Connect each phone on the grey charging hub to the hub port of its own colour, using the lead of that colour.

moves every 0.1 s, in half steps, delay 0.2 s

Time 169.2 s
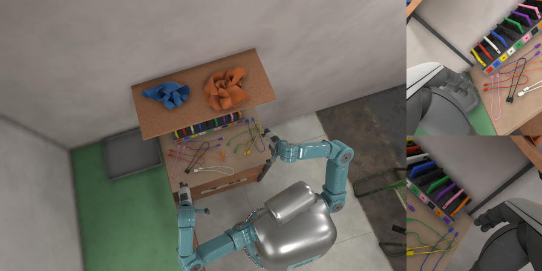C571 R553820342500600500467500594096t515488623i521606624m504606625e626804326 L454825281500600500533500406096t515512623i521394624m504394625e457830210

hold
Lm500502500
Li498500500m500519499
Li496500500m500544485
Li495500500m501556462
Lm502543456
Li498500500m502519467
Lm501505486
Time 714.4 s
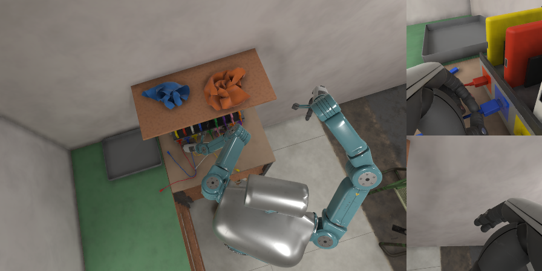C571 R587751362500600500538500592096t515488623i521606624m504606625e618741292 L440910376482583553595500531000t517463607i519448608m507456574e516815353

L500500500491502497500t500500499i499498499m499500500
L499500498487502494500t500503501i499492500m500500502
L501500497485504496500t500504501i499490500
L502502499488504496500t500504500i499491500m500500502
L500504500t500502500i499496500
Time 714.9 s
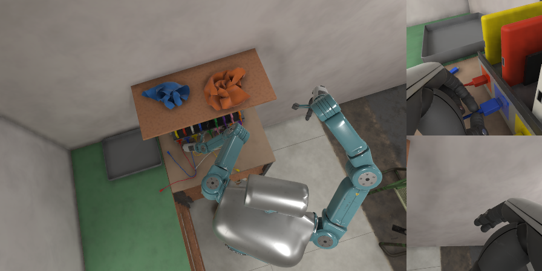C571 R587751362500600500538500592096t515488623i521606624m504606625e618741292 L440910375485586548595500530000t518465606i519444608m506456573e515814355

L499506503
L501508502
L502506503t500495500i500505500
L499502503e496500501
L498500504i501505500e495494503
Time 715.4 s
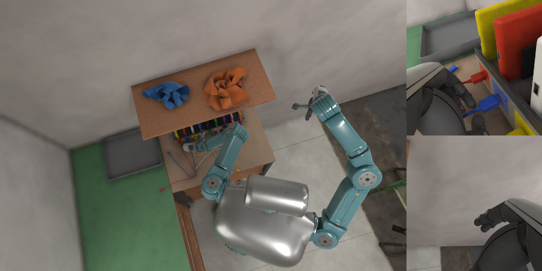C571 R587751362500600500538500592096t515488623i521606624m504606625e618741292 L441911375487588545596500528004t518467607i518439608m506456574e514814355

Li501505500e495496503
L499500503i500505500
Lt500504500i500505500
L499498503i500505499
L498494501t501500499i501502499
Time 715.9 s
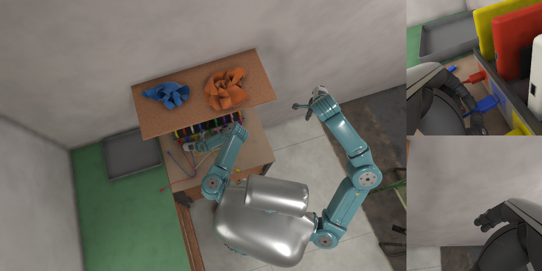C571 R587751362500600500538500592096t515488623i521606624m504606625e618741292 L440911376487588545596500528000t517463607i519445608m506456574e513813355

L498494501t501495498i501503498m500500498
L499496503t501491496i501506496m500500497
Lt501489495i502509494m500500497
Lm500500497
Lm500500497
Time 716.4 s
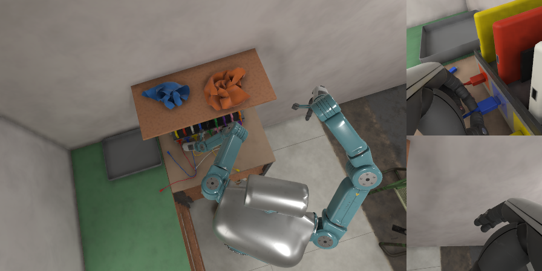C571 R587751362500600500538500592096t515488623i521606624m504606625e618741292 L440910376487588545596500529000t518463605i519448607m506456572e513812356

Lm500500497
Lt501491496m500500497
Lm500500497
Lt501489495i502510494m500500497
L499500506503500501500m500500497
L498500508m500500497
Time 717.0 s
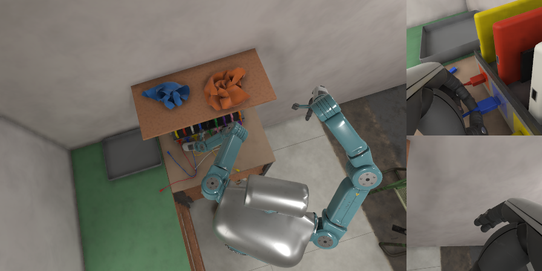C571 R587751362500600500538500592096t515488623i521606624m504606625e618741292 L440910376487588545596500529000t518462605i519448607m506456567e513812356

L498498511503500501500t502489494i502511494
L499498513504502502500m500499498
L498498516
L498498516503500501500
L499498517503500501500
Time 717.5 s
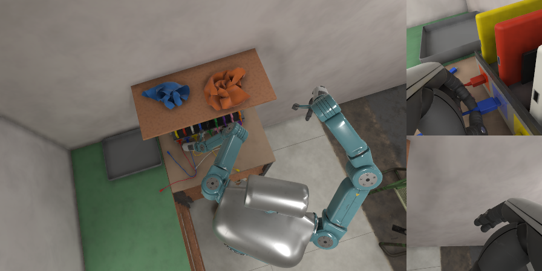C571 R587751362500600500538500592096t515488623i521606624m504606625e618741292 L440910376486588546596501529000t517462605i519448607m506455563e513813355

hold
hold
L498498518e490494507
L497498521503502501500e487496506
L497498524
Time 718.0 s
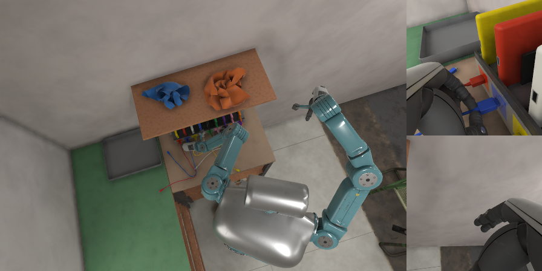C571 R587751362500600500538500592096t515488623i521606624m504606625e618741292 L440910376485587547596501529000t517462605i519448607m506455563e514813355

L496498527504502499500
L496496529506502501500
L496496529
L497496528e497498502
L497494531
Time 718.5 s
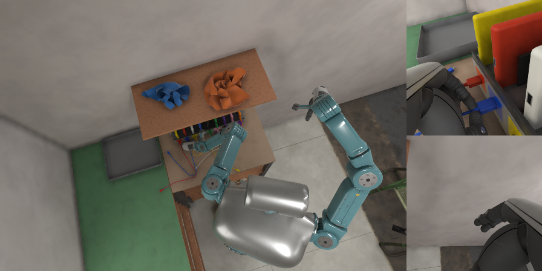C571 R587751362500600500538500592096t515488623i521606624m504606625e618741292 L440910377485586548596500529000t517462605i519448607m506455563e512813356

L495494532503502501500
hold
hold
L497496521t502491495i502509495m500500501
L499496513t501498498i500500498m500499503e507504496
L501498504503502501500t500506501i499491501m500503507e513506494
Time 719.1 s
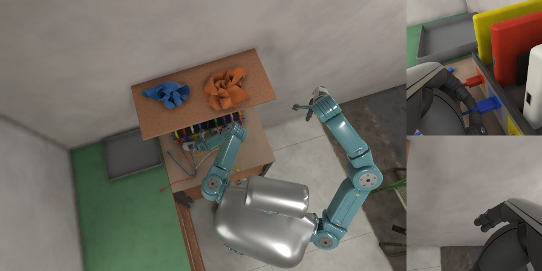C571 R587751361500600500538500592096t515488623i521606624m504606625e618741292 L440910377485586549596500529000t517462605i519448607m506455563e512813356

L502496496t500508502i498488501m500503508e513506494
L503490491t500509503i498488502m500501509e512496497
L503484483t500505501m500499507e512488497
L499476477500498500500i500498500m500499504e512484499
L492472470503496501500t500498500i500503500m500500501e507486500
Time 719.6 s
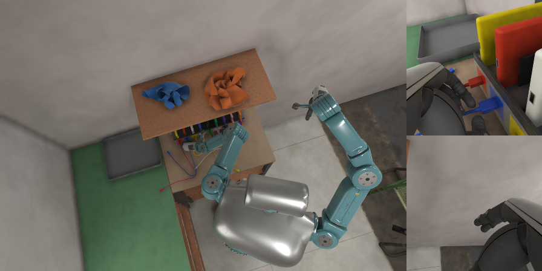C571 R587751362500600500538500592096t515488623i521606624m504606625e618741292 L440909376485585550596500528009t517470607i517435608m507457574e515813355

L471478464507492503500t500497499i500503499m500500499e493498504
L452484460509488503500t500498500i500502500e478510507
L439490456512486504500t500498499i500502499e470518508
L437490456513484506500t501495498i501506498m500500497
L436490454512484507500t500501500i500501500m499500500
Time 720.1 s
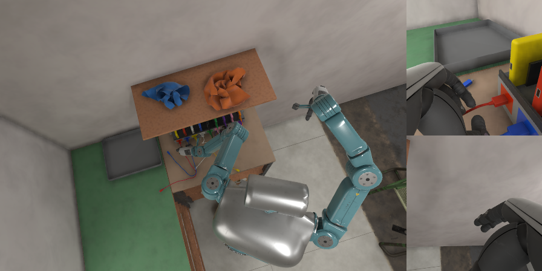C571 R587751362500600500538500592096t515488623i521606624m504606625e618741292 L433903368480582553594500535006t517468606i518437608m507457574e514812356

L438490457512484507500t500498499i500503499m500500499
L448492465511488505500t500503501i500498501m500500502
L461494473508492504500
L480496485504494502500t500502501
L494498494
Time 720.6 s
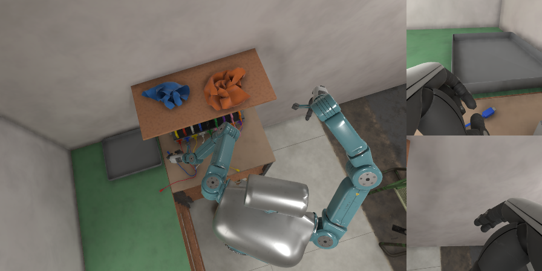C571 R587751362500600500538500592096t515488623i521606624m504606625e618741292 L417901358470575559589500546003t518467606i518440607m506457574e503817357

hold
hold
hold
L489508502497494499500
L479516504495488496500
L476520507494484494500
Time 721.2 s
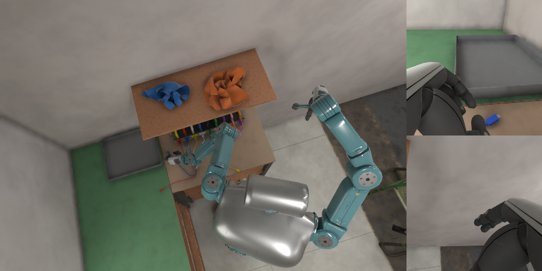C571 R587751362500600500538500592096t515488623i521606624m504606625e618741292 L416900356468574559588500548005t518468606i518438608m506457574e501818358

L476520507493484497500
L485512503496490498500
hold
hold
hold
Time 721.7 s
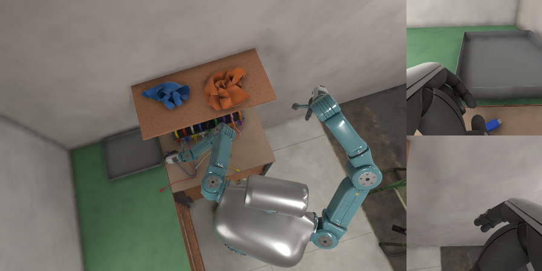C571 R587751362500600500538500592096t515488623i521606624m504606625e618741292 L410905357464578551582500558005t518468606i518438608m506457574e498820358

hold
L498500501e521518488
Le536532478
Le537536475
Le533532478
Le529528478
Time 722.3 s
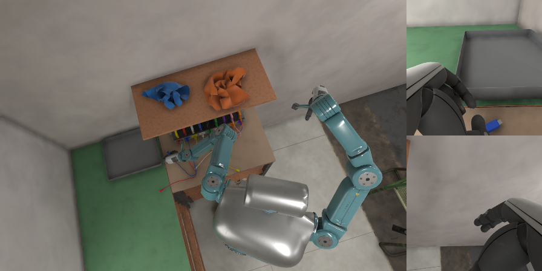C571 R587751362500600500538500592096t515488623i521606624m504606625e618741292 L410905357464578551582500558005t518468606i518438608m506457574e501822356

Le523526477
Le522524478
L500500500501500502500e520526477
Le520526477
Le518526476
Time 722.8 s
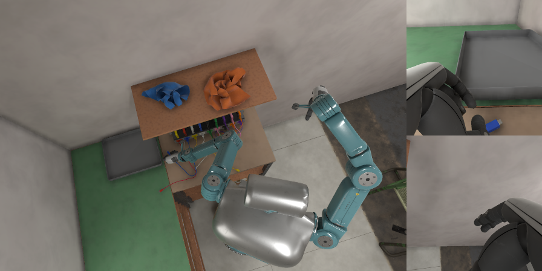C571 R587751362500600500538500592096t515488623i521606624m504606625e618741292 L410905357464578551582500558005t518468606i518438608m506457574e508830350

Le517526474
Le517528472
Le515530468
L501500502e514532464
L499498503e513536458
